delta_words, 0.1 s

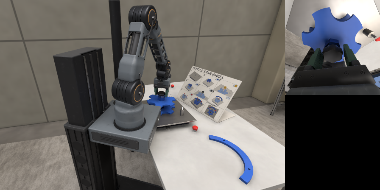R 124 433 943, 0 100 0, 92 0 -38, 59. Base. Camera 607, 0 42 91, 100 0 0

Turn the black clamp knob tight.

R right 0 ccw 4 B500500500
